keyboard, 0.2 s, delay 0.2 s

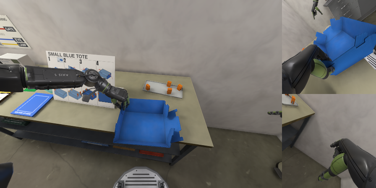R 597 402 199, 9 98 18, 9 -19 98, 72, tips 15 -13 123, 15 106 124, 6 44 74, -10 40 66, -21 39 59. L -94 446 325, 16 99 -4, -97 17 15, 0, tips 16 -30 124, 20 -45 124, 4 -45 124, -12 -45 121, -27 -48 109. Base. Head 0 46. Camera 520, 0 72 70, 100 0 0

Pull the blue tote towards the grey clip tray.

R> a24 r1 w23 k1 e2 x21 thumb 0 16 2 index -1 -12 2 L> d12 r1 w7 x1
